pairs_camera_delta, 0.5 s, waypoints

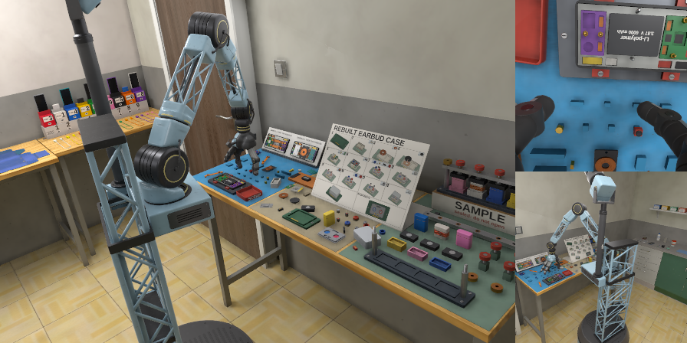R -51 -20 1970, 6 92 39, -63 -27 73, 93, tips 0 -65 176, 30 125 157, 0 52 178, -30 125 157. Camera 851, -12 -91 -41

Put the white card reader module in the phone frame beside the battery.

position x=+53 y=-11 z=+8 rotation rx=-0.4 ry=-0.1 rz=+1.3 grip=-35 thumb thumb_x=+0 thumb_y=+16 thumb_z=-2 index index_x=+0 index_y=+0 index_z=+1 middle middle_x=+0 middle_y=-22 middle_z=-18 ring ring_x=+0 ring_y=+0 ring_z=+1
